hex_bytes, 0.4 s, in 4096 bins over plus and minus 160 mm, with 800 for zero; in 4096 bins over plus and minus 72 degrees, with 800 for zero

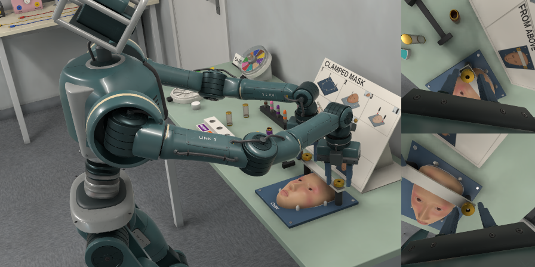R 294 934 1384, 2 100 0, 93 -2 -38, 44. L 230 937 1540, 0 100 1, 91 1 -41, 44. Base. Camera 1024, -5 47 88, 99 11 0

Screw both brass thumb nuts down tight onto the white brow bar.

8028058018018069E9F6D8007F98017FD8019E8F6E800800800
